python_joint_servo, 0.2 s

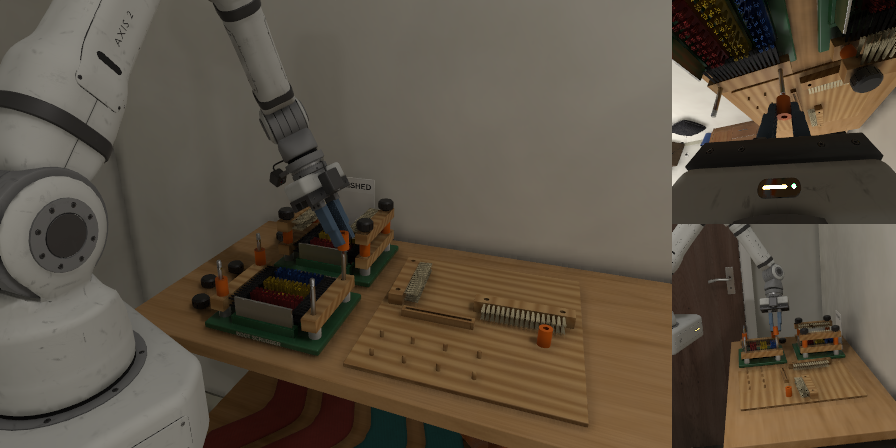R joints -19 34 115 -45 44 -42, 535 49 144, 11 -49 -87, 99 15 4, 19. Torso joints 535. Camera -41 -498 491, 66 65 -38, 69 -72 -2
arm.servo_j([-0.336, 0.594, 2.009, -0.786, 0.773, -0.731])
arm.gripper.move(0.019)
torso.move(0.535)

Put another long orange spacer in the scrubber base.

arm.servo_j([-0.337, 0.606, 2.012, -0.797, 0.762, -0.715])
arm.gripper.move(0.000)
